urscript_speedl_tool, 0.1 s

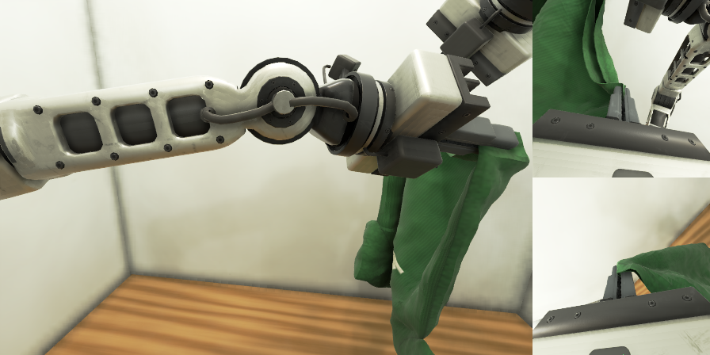R 244 -41 405, -16 56 81, 53 74 -41, 3. L 213 23 231, 98 16 9, 17 -62 -77, 3. Base. Head -3 14. Camera 1312, 0 25 97, 100 0 0

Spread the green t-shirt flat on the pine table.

speedl(in_tool([0.035, 0.037, 0.014, -0.10, 0.05, 0.59]), a=5) # right
rq_move(241) # right
speedl(in_tool([-0.004, 0.043, 0.026, 0.17, -0.17, 0.18]), a=5) # left
rq_move(255) # left
set_base([0.000, 0.000, 0.00])
set_head([0.00, 0.00])
